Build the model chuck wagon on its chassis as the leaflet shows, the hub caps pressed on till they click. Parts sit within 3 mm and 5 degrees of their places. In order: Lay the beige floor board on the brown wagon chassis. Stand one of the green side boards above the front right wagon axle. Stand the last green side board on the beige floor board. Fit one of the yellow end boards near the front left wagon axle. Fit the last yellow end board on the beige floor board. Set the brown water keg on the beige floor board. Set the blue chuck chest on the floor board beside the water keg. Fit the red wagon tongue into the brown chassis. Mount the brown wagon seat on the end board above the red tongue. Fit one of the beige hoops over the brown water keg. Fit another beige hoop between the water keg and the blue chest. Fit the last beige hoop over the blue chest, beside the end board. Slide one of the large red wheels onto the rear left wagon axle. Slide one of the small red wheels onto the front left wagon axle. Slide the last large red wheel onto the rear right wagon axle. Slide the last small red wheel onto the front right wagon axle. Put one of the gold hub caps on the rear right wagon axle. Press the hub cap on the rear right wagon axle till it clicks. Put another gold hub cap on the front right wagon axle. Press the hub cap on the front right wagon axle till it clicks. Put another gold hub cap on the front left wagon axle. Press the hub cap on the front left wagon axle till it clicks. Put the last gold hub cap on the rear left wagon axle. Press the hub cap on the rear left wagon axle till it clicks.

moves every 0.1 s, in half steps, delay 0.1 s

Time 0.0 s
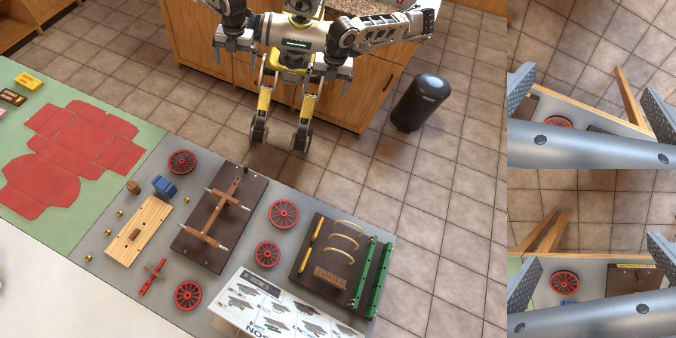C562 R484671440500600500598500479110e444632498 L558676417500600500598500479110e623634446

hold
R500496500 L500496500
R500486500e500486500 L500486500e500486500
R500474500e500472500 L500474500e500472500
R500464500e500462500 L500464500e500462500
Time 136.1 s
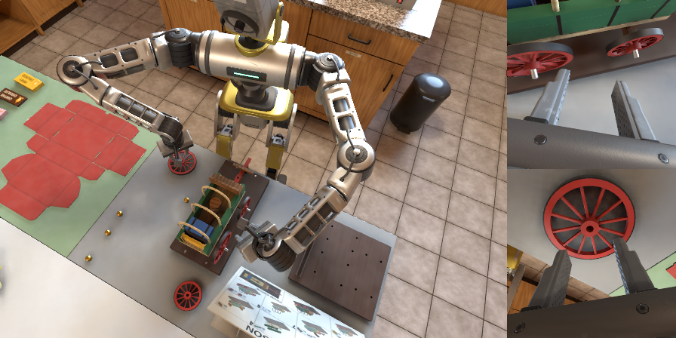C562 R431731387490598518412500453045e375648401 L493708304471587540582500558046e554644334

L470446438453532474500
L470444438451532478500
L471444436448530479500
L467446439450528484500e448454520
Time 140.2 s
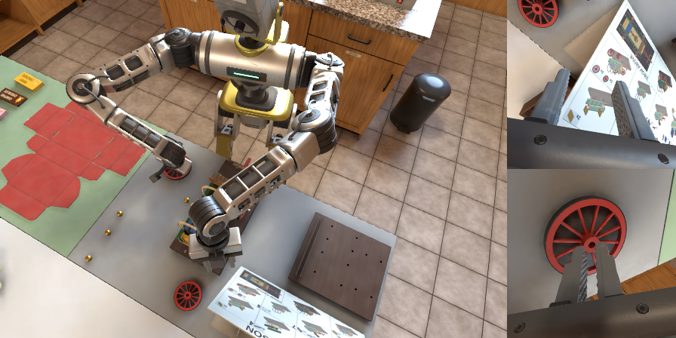C562 R428733376478592533413466537010e382653390 L480685279505596474599500517046e532627340

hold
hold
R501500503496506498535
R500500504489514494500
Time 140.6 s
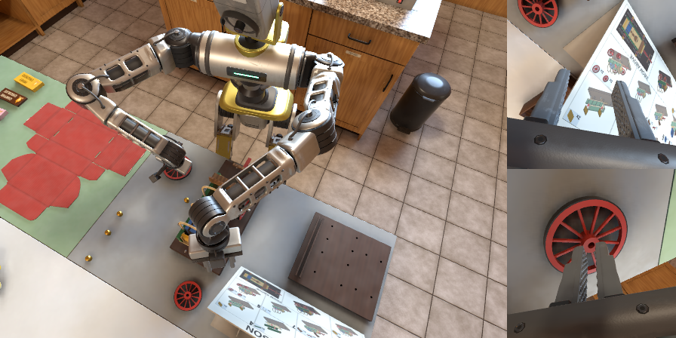C562 R428733376479592533414467538016e382653390 L480685278505596474599500517046e532627340

R500500509482522490500
R501500512475532487500
R500502513470538488500
R498504512467540489500
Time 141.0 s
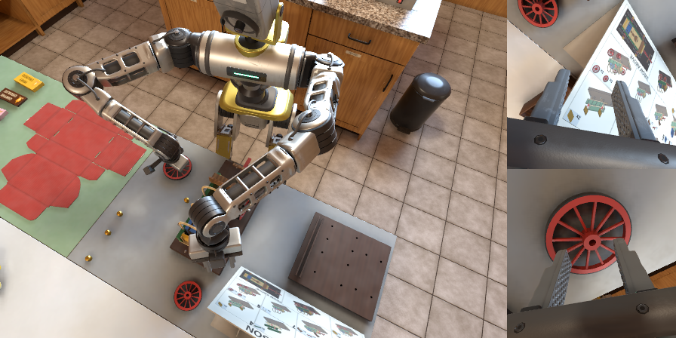C562 R428733378492597521421481559045e374653404 L480685278505597474599500517046e532627340

R497512510471534491500
R498520508478526495500
R500530504486516497500
R499534502494508499500
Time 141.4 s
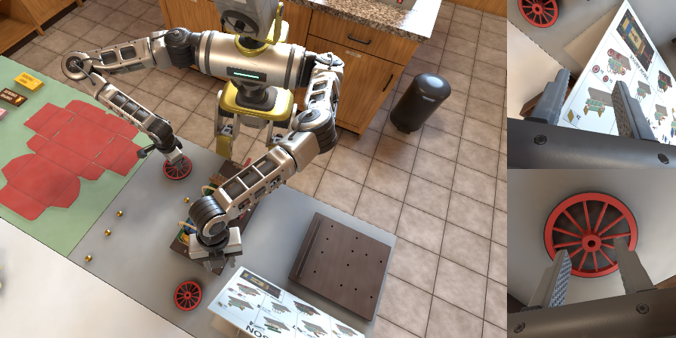C562 R427737380500600502437498578045e371655415 L480685279505596474599500517046e532627340

R500528500
R500520500
hold
hold
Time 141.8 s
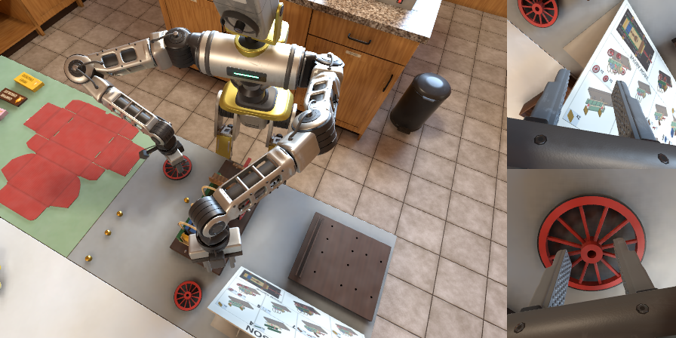C562 R427742380500600501439500579045e371657414 L480685278505596474599500517046e532627340

R500500500
hold
R500500500500500500465
hold
hold
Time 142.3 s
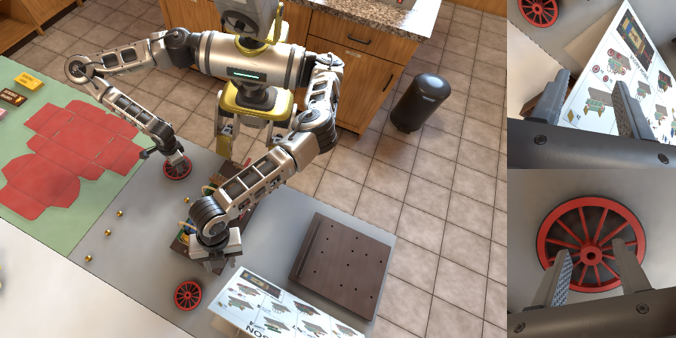C562 R427742380500600501438500579020e371657414 L480685278505596474599500517046e532627340

hold
hold
R500494500499504502500
R499486497503508504500
R497478494511518506500e505490478
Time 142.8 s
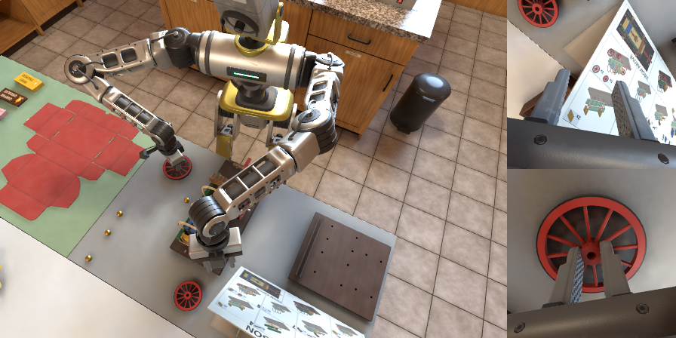C562 R427741380499600501440499580019e371657414 L480685279505596474599500517046e532627340

R496474486516530509500e508486464
R495476479521542511500e516490450
R494480474528552511500
R494484469532556508500
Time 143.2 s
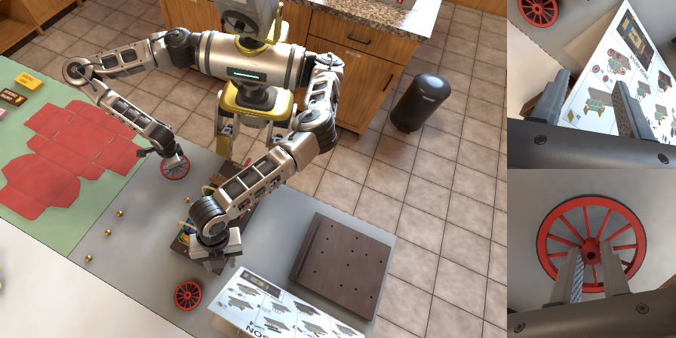C562 R426736377494599515463484592019e374655404 L480685279505596474599500517046e532627340

R497486469533556506500
R499488468532554504500
R502488467532554499500
R502490467531554497500
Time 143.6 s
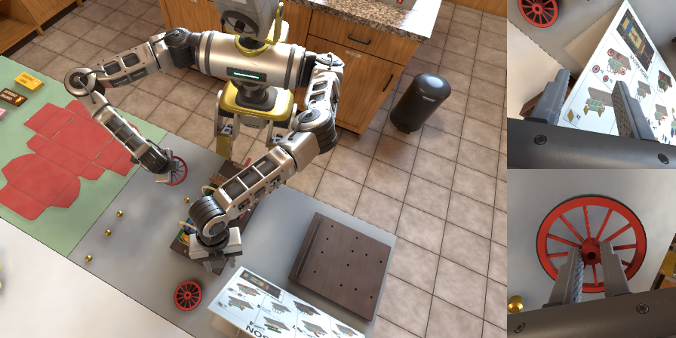C562 R426733369502591541505459591019e379656395 L480685278505596474599500517046e532627340

R504492463529556493500
R505492462529556488500
R506490460528554486500
R507490458527554483500
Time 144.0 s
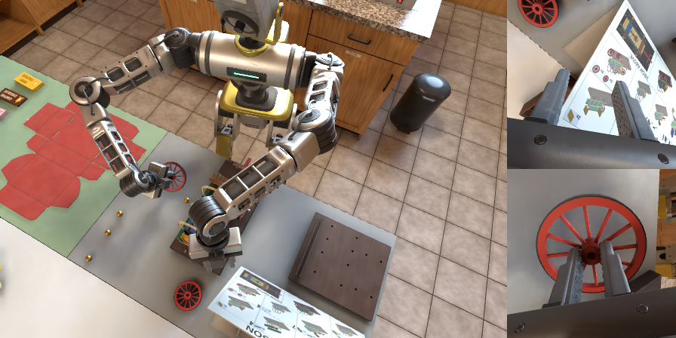C562 R427731361529579554536438570019e382660391 L480685279505596474599500517046e532627340

R508492456525556479500
R508492456522556476500
R507492454521556475500
R507490449517556473500
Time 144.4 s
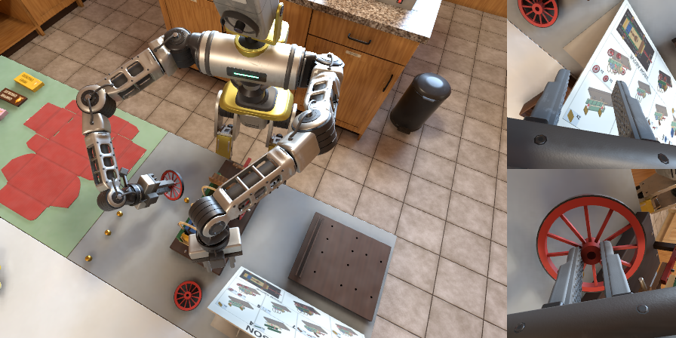C562 R429729351563561548548421538019e384666390 L480685279505596474599500517046e532627340

R507490449515554472500
R507492449512554470500
R508492447507556470500
R505490444504556468500
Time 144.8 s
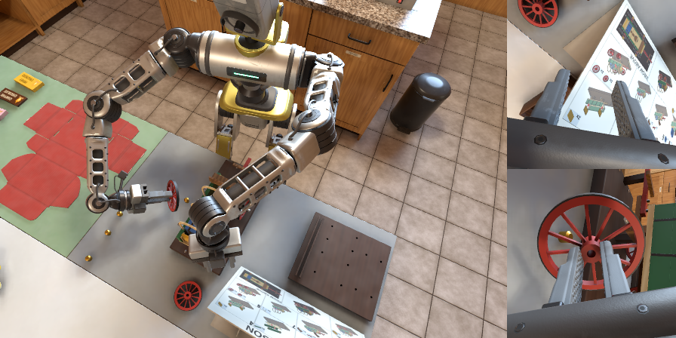C562 R430727340589539521538408510019e384673393 L480685278505596474599500517046e532627340

R504490443502556467500
R507490445498556467500
R508490447494554469500
R512492452492548473500
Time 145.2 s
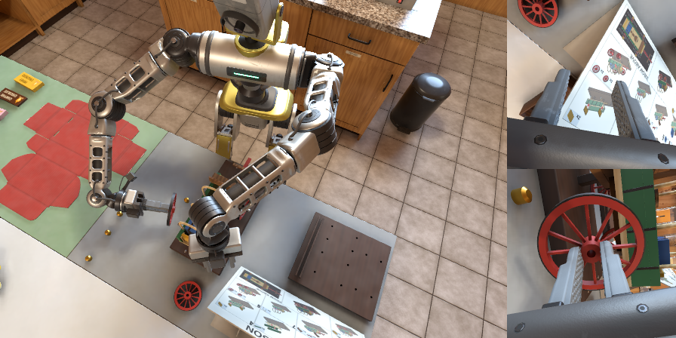C562 R432725328597515481515401497019e383680401 L480685278505596474599500517046e532627340

R516494458494542478500
R515496472494528485500
R513498484497514494500
R508500493499504497500e501498498
